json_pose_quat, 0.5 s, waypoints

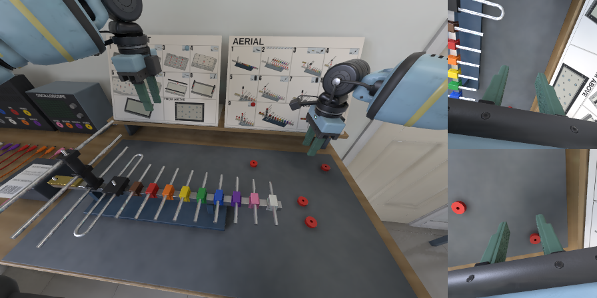R 596 -228 116, 0 1 -100, 100 0 0, 40. L 589 248 247, 0 -1 -100, 100 -1 0, 40. Base. Camera 210 8 429, 74 8 -67, 10 -99 0
{"right": {"position": [0.596, -0.228, 0.116], "rotation": [0.001, -0.709, -0.706, -0.004], "gripper": 0.040}, "left": {"position": [0.589, 0.248, 0.247], "rotation": [0.004, 0.711, 0.703, -0.001], "gripper": 0.040}, "base": [0.000, 0.000, 0.000]}

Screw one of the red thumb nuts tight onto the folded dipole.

{"right": {"position": [0.597, -0.228, 0.116]}, "left": {"position": [0.590, 0.248, 0.247]}, "base": [0.009, -0.060, 0.000]}
